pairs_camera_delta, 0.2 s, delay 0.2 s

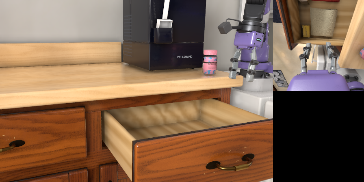R 286 -42 733, -15 98 13, -48 -19 86, 44. Camera 1061, 0 -98 -22

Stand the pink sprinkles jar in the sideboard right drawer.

position x=-17 y=-83 z=+44 rotation rx=+0.4 ry=-3.7 rz=-0.8
